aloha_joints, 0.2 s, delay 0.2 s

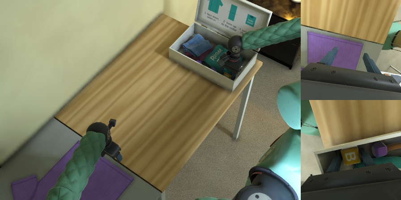R joints 59 75 -90 106 88 -56 -66, 607 -479 35, -1 26 -97, 100 6 0, 56. L joints 99 53 -121 114 90 -57 -28, 688 242 181, 1 -18 -98, -100 -7 0, 79. Torso joints 794. Base. Camera 0 697 1670, 41 -41 -81, -75 -66 -4
[1.719, 0.929, -2.107, 1.984, 1.572, -0.992, -0.496, 0.72, 1.031, 1.312, -1.577, 1.851, 1.530, -0.979, -1.156, 0.51, 0.794, 0.000, 0.000, 0.000]

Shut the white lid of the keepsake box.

[1.718, 0.929, -2.108, 1.984, 1.570, -0.990, -0.495, 0.72, 1.103, 1.363, -1.538, 1.902, 1.574, -1.084, -1.154, 0.53, 0.796, 0.000, 0.000, 0.000]
